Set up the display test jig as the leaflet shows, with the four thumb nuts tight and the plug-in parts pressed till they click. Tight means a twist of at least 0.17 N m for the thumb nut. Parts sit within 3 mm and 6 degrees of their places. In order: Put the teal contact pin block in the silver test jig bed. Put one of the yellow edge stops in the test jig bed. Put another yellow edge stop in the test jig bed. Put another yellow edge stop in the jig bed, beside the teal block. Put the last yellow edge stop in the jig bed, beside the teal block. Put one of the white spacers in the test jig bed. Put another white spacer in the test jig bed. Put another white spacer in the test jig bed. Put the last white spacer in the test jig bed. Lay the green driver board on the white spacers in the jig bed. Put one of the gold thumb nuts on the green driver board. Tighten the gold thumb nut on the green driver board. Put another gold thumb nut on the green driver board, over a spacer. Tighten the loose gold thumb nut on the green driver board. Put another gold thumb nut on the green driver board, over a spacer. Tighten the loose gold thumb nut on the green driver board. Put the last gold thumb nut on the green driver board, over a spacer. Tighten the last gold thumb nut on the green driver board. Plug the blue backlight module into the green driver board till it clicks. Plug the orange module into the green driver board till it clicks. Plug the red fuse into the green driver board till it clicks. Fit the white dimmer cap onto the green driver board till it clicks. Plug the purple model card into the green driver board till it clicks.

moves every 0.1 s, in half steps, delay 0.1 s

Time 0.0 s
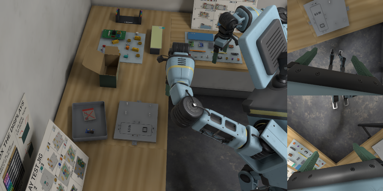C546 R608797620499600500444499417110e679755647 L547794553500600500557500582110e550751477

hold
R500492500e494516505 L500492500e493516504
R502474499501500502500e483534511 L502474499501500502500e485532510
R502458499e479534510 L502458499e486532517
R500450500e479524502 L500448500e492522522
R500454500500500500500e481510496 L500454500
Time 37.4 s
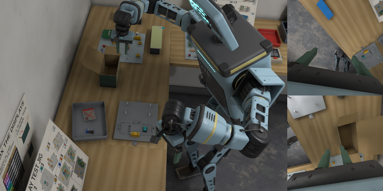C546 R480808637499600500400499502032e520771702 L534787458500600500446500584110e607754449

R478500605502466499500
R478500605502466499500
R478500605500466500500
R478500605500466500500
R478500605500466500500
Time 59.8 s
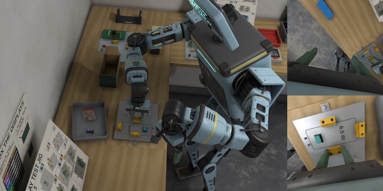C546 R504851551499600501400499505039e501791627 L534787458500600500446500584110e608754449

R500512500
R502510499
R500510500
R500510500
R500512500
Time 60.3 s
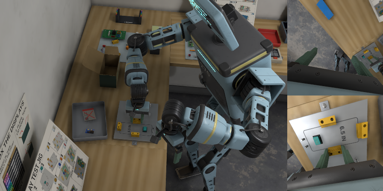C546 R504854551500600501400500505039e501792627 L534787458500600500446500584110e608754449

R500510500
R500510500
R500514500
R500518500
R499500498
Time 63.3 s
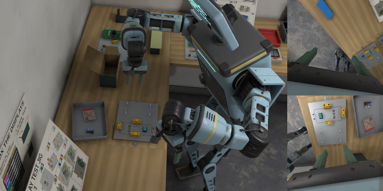C546 R497808579499600500400499491050e497766654 L534787458500600500446500584110e608754449

R476500604502492499500
R476500604502492499500
R476500604500494500500
R477500606500494500500
R477500606502494499500
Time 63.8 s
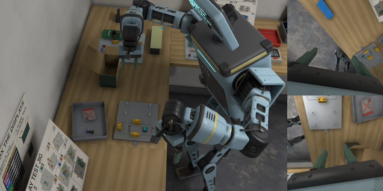C546 R490808607499600500401499484050e505768680 L534787458500600500446500584110e608754449

R476498604502494499500
R476500604500494500500e554496580
R476500604501494502500
R474498606503494500500
R474500606502494499500
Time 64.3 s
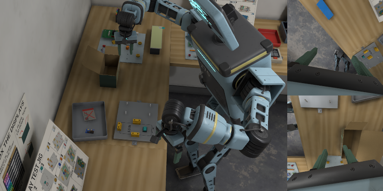C546 R484807635499600501402500478050e519768701 L534787458500600500446500584110e608754449

R476500604500492500500
R476500604500494500500
R476498604500494500500
R476500604500494500500
R476500604501494502500
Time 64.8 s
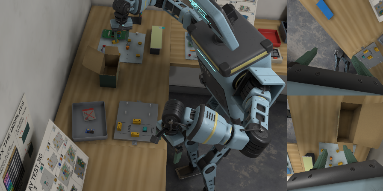C546 R477807663500600500404500472050e533769713 L534787458500600500446500584110e608754449

R476500604503494500500
R476500604502492499500
R476500604500492500500
R477498606500494500500
R477498606501494502500
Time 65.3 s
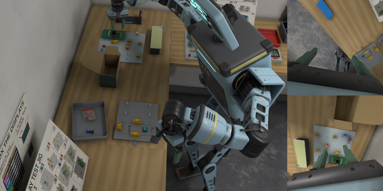C546 R470807691500600500406500466050e541768717 L534787458500600500446500584110e608754449

R477502603501494502500
R478516597500494500500
R479534593502494499500
R483562572503492500500
R489588543501492502500
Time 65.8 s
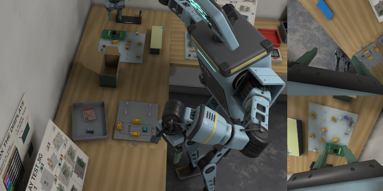C546 R465814716500600500408500461050e541769718 L534787458500600500446500584110e608754449

R496602519500494500500
R500606506500494500500
R499602498501494502500
R502590499501494502500
R502572499
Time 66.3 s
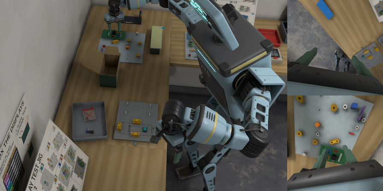C546 R464841719500600500410500455050e540772717 L534787458500600500446500584110e608754449

R500554500500498500500
R500534500
hold
hold
R502502499498500501500
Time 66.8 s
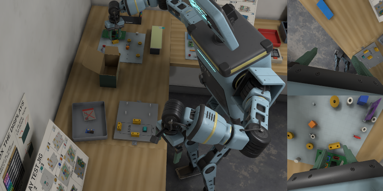C546 R464849719500600501411500455050e538774716 L534787458500600500446500584110e608754449

R503518500
R504534499498500501500
R503538497
R503532500
R501518502
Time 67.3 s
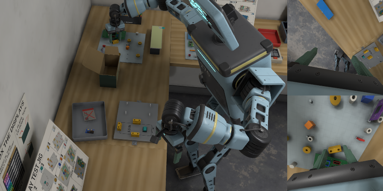C546 R465856719499600500411499455050e537775715 L534787458500600500446500584110e608754449

hold
hold
R499500498500500500460
R500500500500500500460
R500500500500500500460
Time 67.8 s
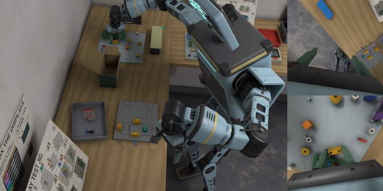C546 R465857719499600499411499455040e537775715 L534787458500600500446500584110e608754449

R500500500500500500490
R500500500500500500490
R500500500500500500490
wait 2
R500476500500498500500
R500448500
R500422500500494500500
R500406500500490500500
